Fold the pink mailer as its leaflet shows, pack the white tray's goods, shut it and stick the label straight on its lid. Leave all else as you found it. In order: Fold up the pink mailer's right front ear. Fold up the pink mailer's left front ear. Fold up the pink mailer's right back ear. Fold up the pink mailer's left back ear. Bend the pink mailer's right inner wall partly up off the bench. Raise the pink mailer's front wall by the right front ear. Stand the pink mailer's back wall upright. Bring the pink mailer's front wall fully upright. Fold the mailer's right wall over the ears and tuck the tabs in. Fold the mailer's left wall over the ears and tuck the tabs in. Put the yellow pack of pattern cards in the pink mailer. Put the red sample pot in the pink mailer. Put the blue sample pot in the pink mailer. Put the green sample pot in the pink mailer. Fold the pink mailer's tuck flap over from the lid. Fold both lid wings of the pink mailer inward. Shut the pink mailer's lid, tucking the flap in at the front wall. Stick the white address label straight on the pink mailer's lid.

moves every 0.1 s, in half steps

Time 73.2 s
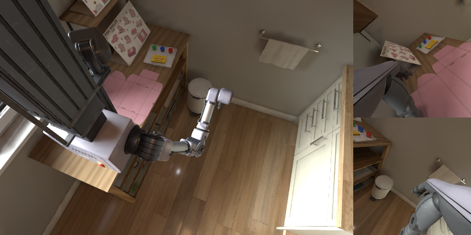C562 R569786434500600500537500593096t515488623i526605624m505606625r484606622l460602603e519767348 L364770483500600500463500407096t515512623i526395624m505394625r484394622l460398603e310755400

hold
B501500499
B502500495
B504500489
B505499483
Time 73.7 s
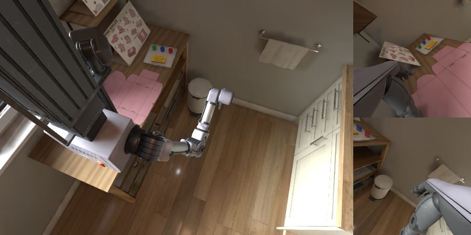C562 R570787432500600500538500592096t515488623i526605624m505606625r484606622l460602603e520767347 L367771484500600500461500408096t515512623i526395624m505394625r484394622l460398603e311755402

B507499478
B510499473
B512499467
B513498463
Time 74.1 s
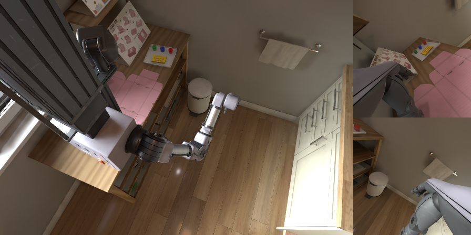C562 R578787424500600500545500589096t515488623i526605624m505606625r484606622l460602603e522767342 L379771490500600500455500411096t515512623i526395624m505394625r484394622l460398603e319755414

B514498458
B516498453
B518497448
B519497445
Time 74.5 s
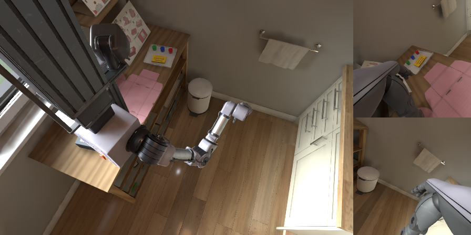C562 R594787404500600500558500581096t515488623i526605624m505606625r484606622l460602603e526767332 L407770501500600500442500419096t515512623i526395624m505394625r484394622l460398603e335755433

B520497441
B522496436
B524496432
B525496428
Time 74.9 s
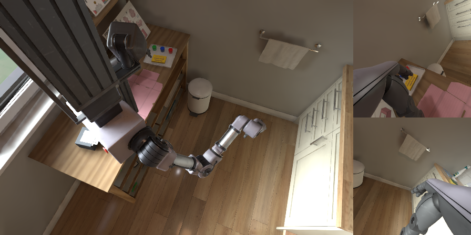C562 R607787381500600500571500571096t515488623i526605624m505606625r484606622l460602603e529767319 L439771507500600500429500429096t515512623i526395624m505394625r484394622l460398603e360755455

B525496428
B526496423
B527495422
B528495418
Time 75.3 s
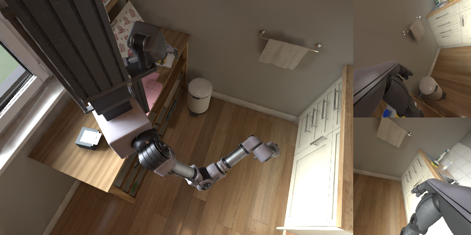C562 R620787341500600500586500550096t515488623i526605624m505606625r484606622l460602603e528767303 L489770506500600500414500450096t515512623i526395624m505394625r484394622l460398603e396755474

B528495418
B529495416
B529495415
B529495414
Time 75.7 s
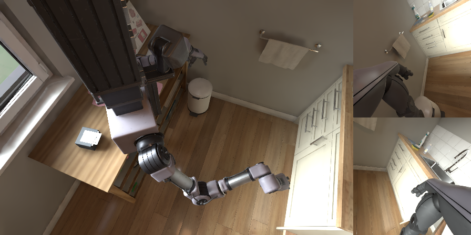C562 R622786300500600500596500527096t515488623i526605624m505606625r484606622l460602603e524767286 L537770492500600500404500473096t515512623i526395624m505394625r484394622l460398603e438755484

B530494413
B530494414
B529495416
B529495415
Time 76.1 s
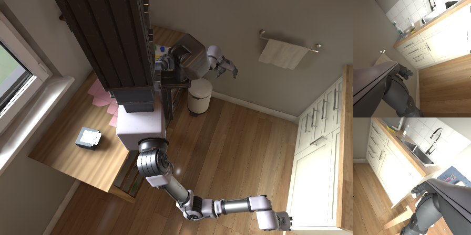C562 R613786257500600500600500501096t515488623i526605624m505606625r484606622l460602603e514767270 L581770465500600500400500499096t515512623i526395624m505394625r484394622l460398603e484755484

B528495417
B528495417
B527495422
B527495421
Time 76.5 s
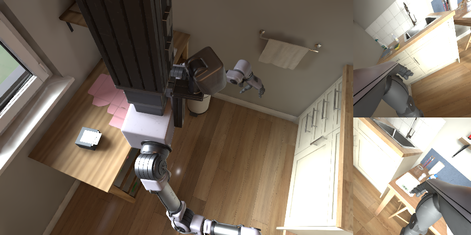C562 R597786225500600500598500479096t515488623i526605624m505606625r484606622l460602603e502767258 L611770435500600500402500521096t515512623i526395624m505394625r484394622l460398603e525755473

B526496424
B525496427
B524496432
B522497435
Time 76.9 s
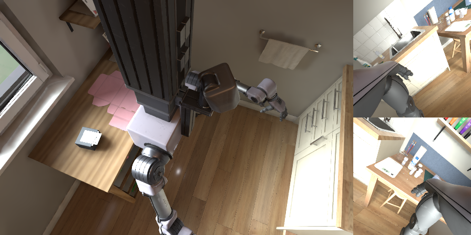C562 R571786194500600500589500455096t515488623i526605624m505606625r484606622l460602603e489767250 L637770393500600500411500545096t515512623i526395624m505394625r484394622l460398603e559755454

B521497437
B520497441
B519497445
B517497451
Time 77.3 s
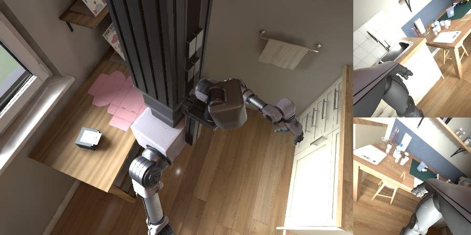C562 R548786175500600500580500440096t515488623i526605624m505606625r484606622l460602603e477767246 L648770360500600500420500560096t515512623i526395624m505394625r484394622l460398603e583755434

B516498454
B514498459
B512499465
B510499471
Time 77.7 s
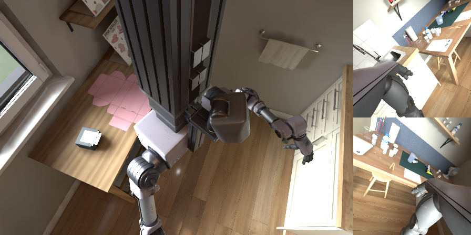C562 R529786165500600500572500430096t515488623i526605624m505606625r484606622l460602603e468767244 L653770335500600500428500570096t515512623i526395624m505394625r484394622l460398603e597755417

B509499476
B507499480
B505499486
B503500491
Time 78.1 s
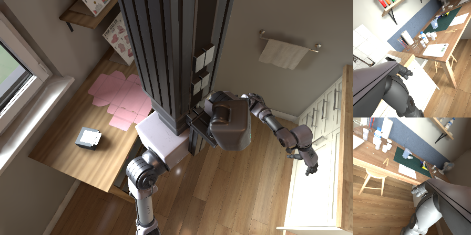C562 R520786161500600500567500426096t515488623i526605624m505606625r484606622l460602603e464767243 L654770323500600500433500574096t515512623i526395624m505394625r484394622l460398603e603755408

hold
hold
hold
hold
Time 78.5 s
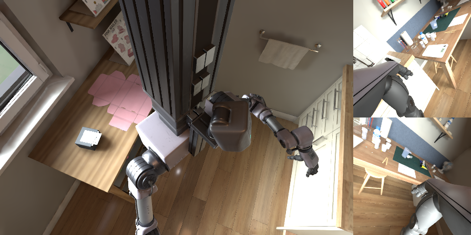C562 R519786161500600500567500426096t515488623i526605624m505606625r484606622l460602603e464767243 L654770322500600500433500575096t515512623i526395624m505394625r484394622l460398603e604755408

hold
Lm500501500
Lm500515500r501508501l500501501
Lm500547485r503538496l504520506
Li500501500m500555465r505562470l511551497
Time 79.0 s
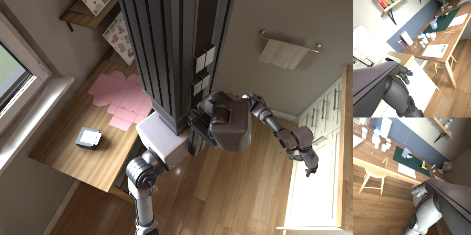C562 R519786161500600500567500426096t515488623i526605624m505606625r484606622l460602603e464767243 L654770322500600500433500575086t515512623i526395624m505428618r486420621l463411608e604755408

Lm500541453r504553450l512561470
Lm500517465r501527454l507540452
Lr500505474l502514464
Lm500501495r500500491l500501485
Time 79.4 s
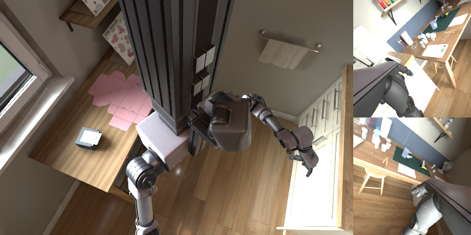C562 R519786161500600500567500426096t515488623i526605624m505606625r484606622l460602603e464767243 L654770322500600500433500575071t515512623i526396624m505456576r489461569l473463564e604755408

Lr500499496l500500495
Rm500499500 Ll500499496
Rm500485500r501492501l500499501
Rm500453485r503462496l504480506
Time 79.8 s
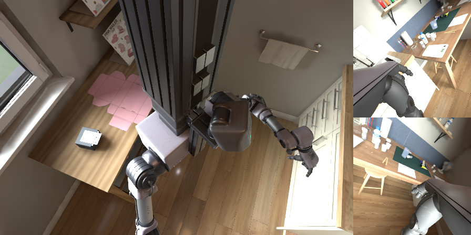C562 R519786161500600500567500426096t515488623i526605624m505602625r484604622l460602603e464767243 L654770322500600500433500575071t515512623i526396624m505456575r489460567l473463560e604755408

Ri500499500m500445465r505438470l511449497
Rm500459453r504447450l512439470
Rm500483465r501473454l507460452
Rm500495483r500495474l502486464
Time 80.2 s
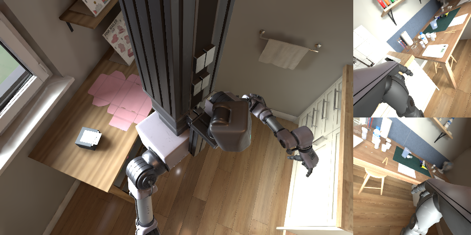C562 R519786161500600500567500426071t515488623i526604624m505544577r489539573l473536569e464767243 L654770322500600500433500575071t515512623i526396624m505456575r489460567l473463559e604755408

Rr500500491l500499485
Rr500501496l500500495
R501500503500498500500t500503501i499492501m500500499l500501496 L497500496500502500500t500497501i499508501
R502500510500494500500t500507501i499489501 L489502490498506499500t500493501i499511501
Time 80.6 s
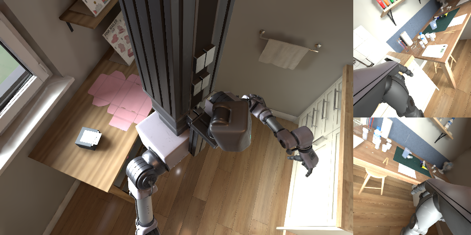C562 R519786162500600500568500426067t515489623i525599625m505544574r489540567l473537560e464768243 L654770322500600500434500575067t515511623i525401625m505456575r489460567l473463559e604756407

R505502522501486498500t500509501i499488501 L476506482496514500500t500491501i499512501
R508502535499478497500t500510500i499490496 L463510471493524501500t500490500i499510496
R510502545499472497500t500510498i499489491 L452512461491530500500t500490498i499511491
R512502548499470497500t500511493i499490487 L447512457491532500500t500489493i499510487
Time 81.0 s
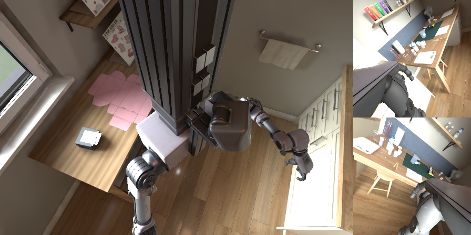C562 R521787170501600499579499439045t515503623i524583619m505544574r489540567l473537559e460769246 L645773315500600495449505586046t515497623i524417619m505456575r489460567l473463559e601760405

R512502548500468496500t500511489i500496493 L444512455491534500500t500489489i500504493
R513502551500466496500t500510486i500496493 L443512453489536499500t500490486i500504493
R512502553500466496500t500504493 L445514453488536501500t500496493
R512502553500466496500t500502498i500499499 L444512455490534502500t500498498i500501499
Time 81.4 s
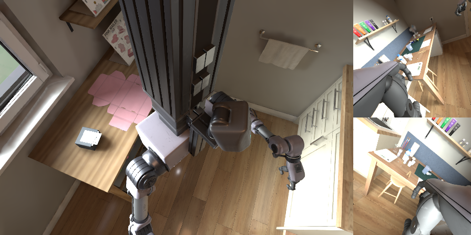C562 R524787181504600499592496461032t515514610i524578610m505544574r489540567l473537559e455771248 L633775304497599487474512596032t515486610i524422610m505456575r489460567l473463559e594769396

R512502553502466496500t500504500i500495498m500500499r500500498l500500499 L444512455491534500500t500496500i500505498m500500498r500500498l500500499
R512502550502468496500t500502498i500500499m500499500r500500499l500501500 L445514453491536500500t500498498i500500499m500500499r500500499l500499500
R513502551500466496500i500500499m500500501 L445514453488536501500
R513502551500466496500t500499498m500500501r500500501l500500501 L446512456488534501500t500501498i500498500r500500501l500500501
